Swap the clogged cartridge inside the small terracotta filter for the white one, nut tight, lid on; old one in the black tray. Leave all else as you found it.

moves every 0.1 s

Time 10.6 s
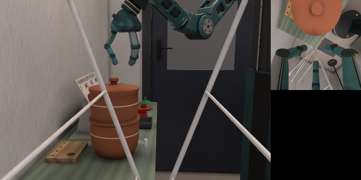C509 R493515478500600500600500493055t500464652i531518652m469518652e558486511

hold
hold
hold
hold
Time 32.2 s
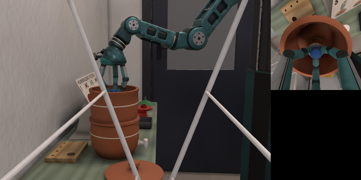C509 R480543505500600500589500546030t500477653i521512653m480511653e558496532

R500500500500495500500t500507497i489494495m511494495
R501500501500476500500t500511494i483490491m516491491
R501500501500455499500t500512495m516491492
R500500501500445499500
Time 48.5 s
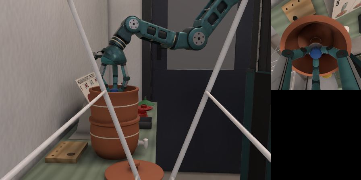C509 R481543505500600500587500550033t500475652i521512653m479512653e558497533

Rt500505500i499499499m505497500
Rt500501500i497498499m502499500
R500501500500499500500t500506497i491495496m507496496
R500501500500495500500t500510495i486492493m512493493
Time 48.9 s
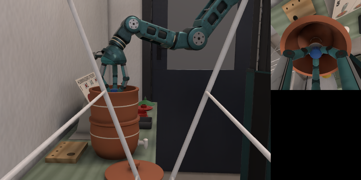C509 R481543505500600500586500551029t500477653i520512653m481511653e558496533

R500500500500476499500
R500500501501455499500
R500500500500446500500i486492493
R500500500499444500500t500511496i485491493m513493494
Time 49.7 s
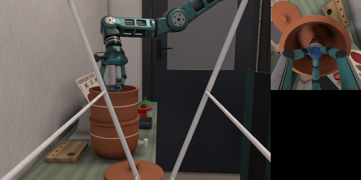C509 R480543506497600500454499589027t500477652i519511652m482510652e540478534

R502499499500444508500
R502499499502444509500
R502499499504444509500
R501499499506444509500
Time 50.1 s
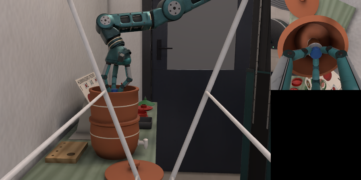C509 R481543506485599495404487525027t500478652i520511653m482511652e535468530

R501500499508445508500
R501500499509445506500
R500500499511445504500t500511495i482489490m517491491
R500500499511445502500
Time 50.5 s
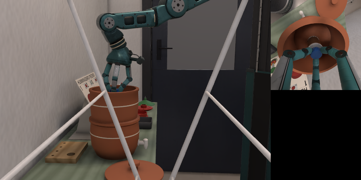C509 R481543505484598493418483445027t500479651i519511653m480511653e536466522

R499500499511444500500
R499500498511444498500
R499499498510444496500
R499499498508443495500
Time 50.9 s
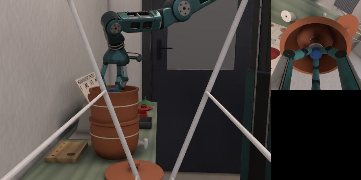C509 R481543505495600496487496401027t500479651i518510652m480511653e540470517

R499499498506443495500t500510496i484491492m519490490
R499499498504444497500
R500499499502443499500
R500499499501443501500
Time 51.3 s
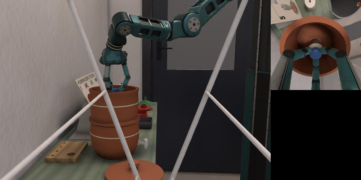C509 R481543505502600500566498425027t500477652i518510652m481511652e549484520

R501498500500444502500t500512495i484492493m518491491
R501497500499444502500
R501496500499443502500
R500496500499447502500i484492492m518491491
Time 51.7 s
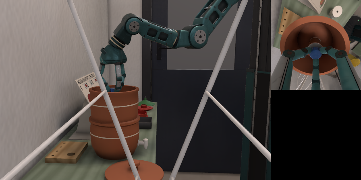C509 R481542505502600501600498499027t500477652i518511652m481511652e558495527

R500497500499467502500i483492492m518491491
hold
Rt500510495i486493493m515492492
Rt500508497i488495495m513494494
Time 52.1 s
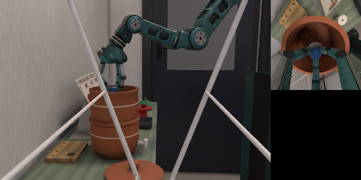C509 R481541505500600500598500518027t500478652i519511652m481511652e559496530

R500498499500500500500i488495495
R500491500i488495495m513493494
R500482500i488495495m513493494
R500477500i488495495m513493494
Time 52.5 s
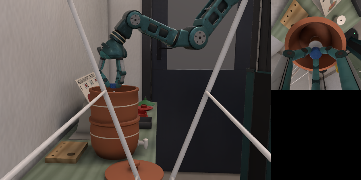C509 R481536505500600500598500518027t500477652i519511653m481511652e558496530

R502476503500502500500i488495495m513493494
R507473513500506500500i488495495m513493494
R514471524500511500500i488495495m513493494
R521478535500514500500t500509496i487494494m514493493
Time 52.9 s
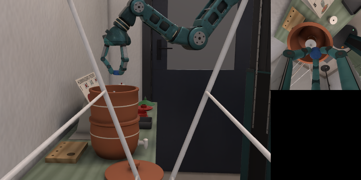C509 R484526510500600500600500510027t500477652i519511653m481511652e558496531

R524489543500515499500t500510495i485493493m515492492
R524504545500516499500t500512495i484492492m517491491
R523518544501516499500i483492492m518490491
R520530539501515499500i483492492m518490491
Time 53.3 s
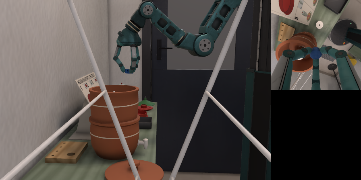C509 R495528532500600500599500483027t500478652i519511653m481511652e567503539

R516537534500514500500t500510496i485494493m515492492
R514542531501513500500t500508497i487495494m513493494
R512544528501512500500i488495495m513493494
R510546526500510500500i487495494m514493493
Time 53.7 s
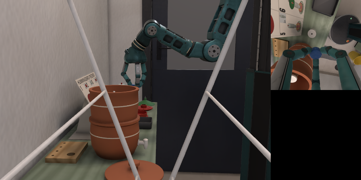C509 R501547545500600500594500465027t500478652i519511653m481511652e578509544

R510547524500509500500t500510496i485494493m515492492
R509547523501508500500t500511495i483493492m517491491
R508548522501506500500t500512495i483492492m518490491
R508549520500504501500i483492492m518491491
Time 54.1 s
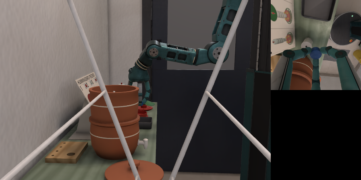C509 R505568555501600500589499455027t500478652i519511652m481511652e585511547

R507549518500503501500i483492492
R506549514i483492492m517491491
R504548509501499501500i483493492m517491491
R502539505i483493492m517491491
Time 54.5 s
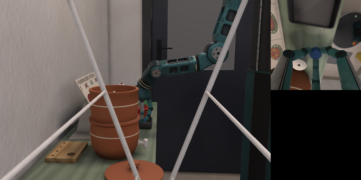C509 R507589560501600500589500454027t500478652i519511652m481511652e586511549

R500529501500498500500i483493492m517491491
R499520500i483493492m518491491
R500516500i483493492
R500514500t500510496i485494493m515492493
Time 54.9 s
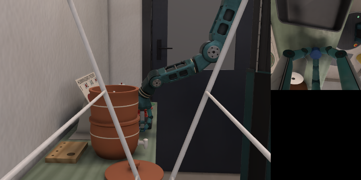C509 R507598560501600500589499455027t500478652i519511652m481511652e581510549

R500514500t500508497i487496495m512494494
R500508500i487496495m513493494
R500502500i487496495m513493494
Ri487496495m513493494
Ri487496495m513493494
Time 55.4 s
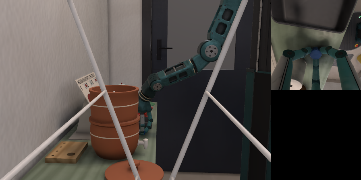C509 R507601560501600500589500455027t500478652i519511653m481511652e579509549

Rt500506498i490497496m510495496
Rt500502499i497499499m503498499
R500500500500501500500t500499500i501500500m499500500
Rt500499500i501501500
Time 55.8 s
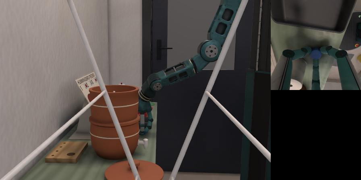C509 R507601560500600500589500455029t500477652i520511653m480512653e579509549

R500498500t500498500i501501500m499501500
R500488500t500498500i502501500m498501500
R500475500t500494500i506503500m495503500
R500463496500499500500t500489500i510506500m490506500
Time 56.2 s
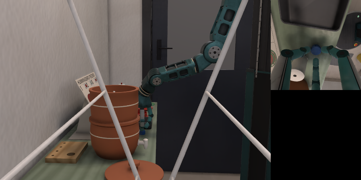C509 R507593560500600500589500454038t500472652i524514653m477514653e583510549

R500456491
R500452487500499500500
R499450484500498500500
R498449482
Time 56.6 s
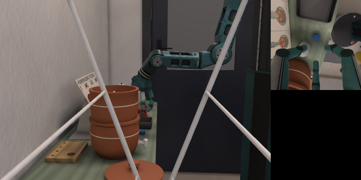C509 R507572554499600500590501457055t500464652i531518653m469518653e589512548

R497449480500498499500
R495450480500498499500
R493450480500498499500
R491450479500498499500
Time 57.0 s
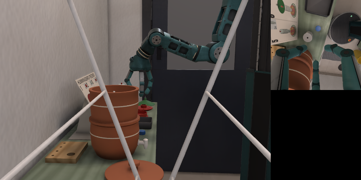C509 R505550546500600501591501459055t500464652i531518653m469518653e585511545

R489451476499498499500
R486454474499497499500
R483458471500497499500
R479464467500497500500
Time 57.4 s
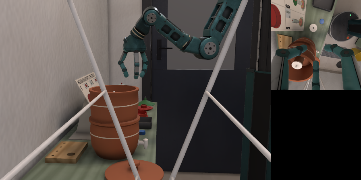C509 R498530534500600500593500463055t500464652i531518653m469518653e573506540

R476470463500497500500
R474481459500496500500
R472492456500496500500
R472506456500496500500
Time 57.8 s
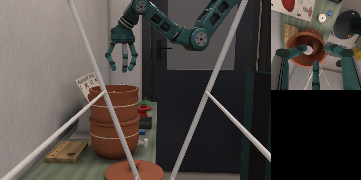C509 R487524515500600501595500469055t500464652i531518653m469518653e560497531

R476516461499496500500
R484522474
R492522487
R497514496
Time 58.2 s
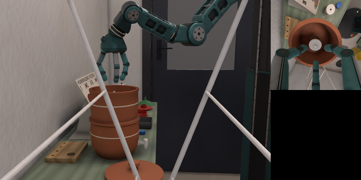C509 R481532505501600500596499471055t500464652i531518653m469518653e555492525

R500505499
hold
hold
hold
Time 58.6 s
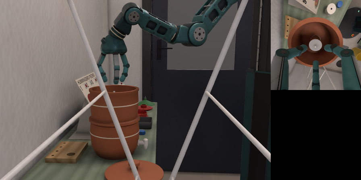C509 R481533505500600500596500471055t500464652i531518653m469518653e556493525

hold
R499500501
hold
hold
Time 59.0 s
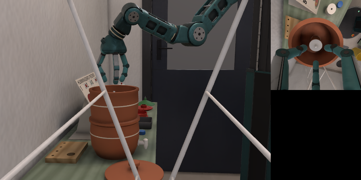C509 R480533505500600500596500471055t500464652i531518653m469518653e556492525

hold
R500508500t500497500i503502500m497502500
R499517501
R499521501
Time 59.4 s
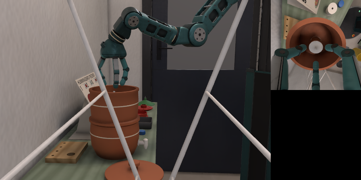C509 R480538505501600500596499471061t500461652i533519653m466519653e556493526

R499521501
R500520501
R500518500
R500517500
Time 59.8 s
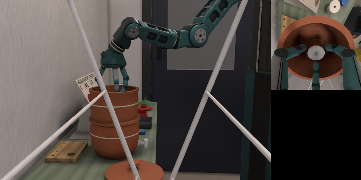C509 R480546506501600500596499471062t500461652i534520653m466520653e557494526

R500515500
R500509500
R500503500
hold
hold
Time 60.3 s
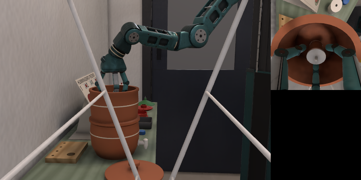C509 R480550506500600500596499471062t500461652i534520653m466520653e557494526

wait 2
Rt500505500i495497499m505497499
hold
Rt500505500i495497500m505497500
Rt500505500i496498500m504498500
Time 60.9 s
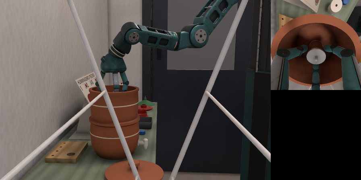C509 R480550506500600500596500471052t500466652i530517652m470517652e558494526

Rt500505500i496498500m503498500
Rt500505500i496497500m499500500
Rt500502500i499500500m499500500
Rt500505498i492496497m508495497
Rt500511495i484491493m516491494
Rt500516494i478488490m522487491
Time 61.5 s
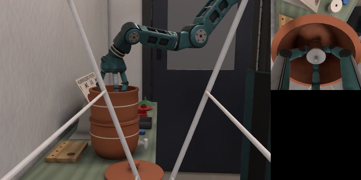C509 R480550506500600500596500471046t500470652i527516652m472516652e558494526

R500493500m520488492
R500481500
R500471500
R501466500t500515494
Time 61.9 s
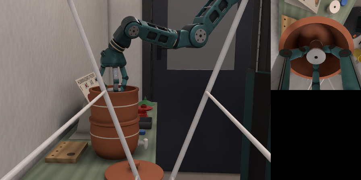C509 R480543506500600500596500471044t500471652i526515652m473516652e557494526

R501465500i480488491
R500464499
R500465500
R500466501
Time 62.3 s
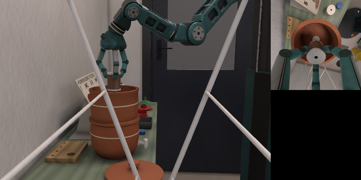C509 R480528506500600500596500471044t500471652i526515652m473516652e555491525

R502468509501502500500
R505469521501504500500
R508475534500507500500
R511485545500509499500
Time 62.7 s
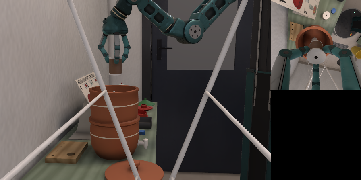C509 R482515514499600500594501465044t500471652i526515652m473516652e553490527

R513499550500510499500
R514510550500511500500
R514519547500512500500
R514525544500512499500
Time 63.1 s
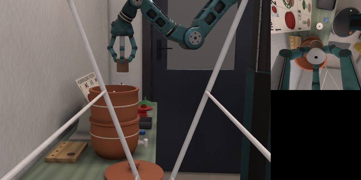C509 R488518535500600500587500450044t500471652i526515652m473516652e557497538

R513529542501512499500
R512530542501512500500
R512530542500512500500
R512529542500513500500
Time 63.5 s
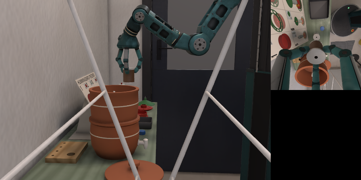C509 R493529552500600500578500437044t500471652i526515652m473516652e566503546

R512529542501513500500
R512529543501512500500
R512528542501512500500
R512529542501512501500
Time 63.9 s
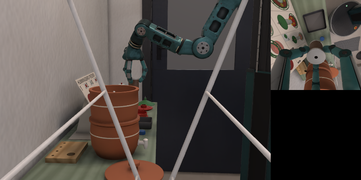C509 R498544573500600500563500422044t500471652i526515652m473516652e572506552

R511532540500511501500
R509535537500510500500i481487491
R507537529501509500500i481487491
R505538519501506500500i481487491
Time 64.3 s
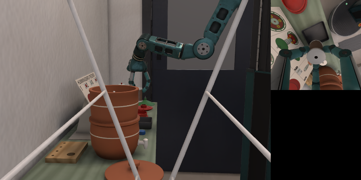C509 R503560589500600500549500413044t500471652i526515652m473516652e575507557

R503534509501504500500i481487491
R501527503i481487491
R500516500i481487491
R500506500i481487491
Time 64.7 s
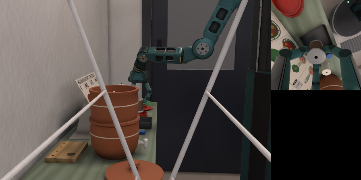C509 R503571591501600500546500411044t500471652i526515652m473516652e574507558

Ri481487491
R500499500i481487491
Ri481487491
Ri481487491
Ri481487491m520489492
Ri481487491m520489492
Ri481487491m520489492
Ri481487491m520489492
Ri481487491m520489492
Ri481487491m520489492
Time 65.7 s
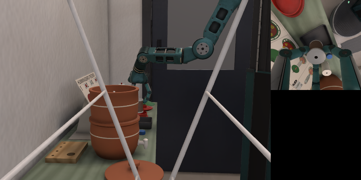C509 R503572591500600501546500411044t500471652i526515652m473516652e574507557

R500501500i481487491m520489492
R500509499i481486491m520489492
R500519500i481486491m520489492
R500525500i481486491m520489492
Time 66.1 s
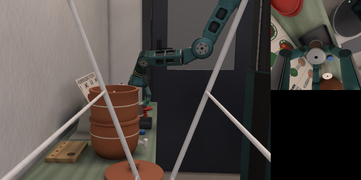C509 R503578591500600500546500411044t500471652i526515652m473516652e574506558

R500526500i481486491m520489492
R500522500i481486491
R500517500i481486491
R500514500i481486491
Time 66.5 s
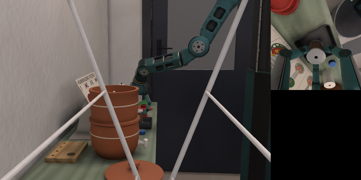C509 R503587591500600500546500411044t500471652i526515652m473516652e570505559

R501512499i481486491
R500506500i481486491
Ri481486491
Ri481486491m520489492
Ri481486491m520489492
Rt500511496i486489494m515492494
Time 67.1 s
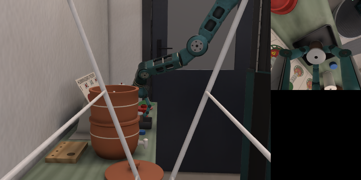C509 R503590591500600501546500411044t500471652i526515652m473516652e569504559

Rt500504499i495496499m505497499
Rt500499500i501500500m499500500
Rt500499500
R500498500500501500500t500498500i501501500m499501500
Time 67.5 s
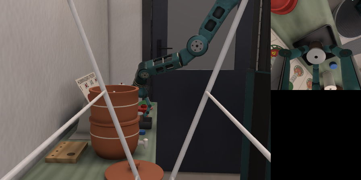C509 R503590591500600501546500411048t500469652i528516652m471517652e569504559

R500488500t500498500i502501500m498501500
R500477499500499500500t500494500i505503500m495503500
R500468498500497500500t500492500i507504500m494504500
R500464495500495500500i505503500m496502500
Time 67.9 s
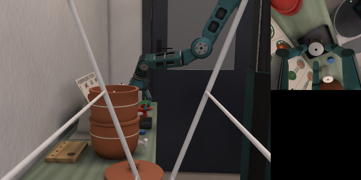C509 R503578591500600501548501412060t500462652i533519653m466520652e573506558

R498462486499489500500
R495461475499483499500
R493467464500478499500t500499500
R491474457500474500500
